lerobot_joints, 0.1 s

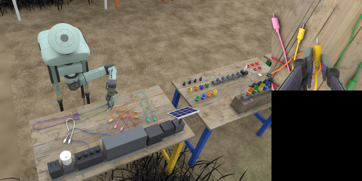R joints -96 98 65 113 -112 -97 34, 588 224 913, 17 -15 -97, -83 -55 -6, 14. Torso joints 541. Base. Camera 1785 -180 2399, -62 33 -71, 40 91 7
{"j1.pos": -95.8, "j2.pos": 97.9, "j3.pos": 65.3, "j4.pos": 113.1, "j5.pos": -112.2, "j6.pos": -96.7, "j7.pos": 33.9, "grip.pos": 11, "t1.pos": 541.4, "forward.pos": 0.0, "left.pos": 0.0, "turn_left.pos": 0.0}

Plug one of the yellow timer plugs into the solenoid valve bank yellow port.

{"j1.pos": -100.8, "j2.pos": 101.0, "j3.pos": 61.8, "j4.pos": 109.1, "j5.pos": -114.8, "j6.pos": -96.0, "j7.pos": 23.1, "grip.pos": 0, "t1.pos": 539.1, "forward.pos": -0.1, "left.pos": 0.0, "turn_left.pos": 0.0}
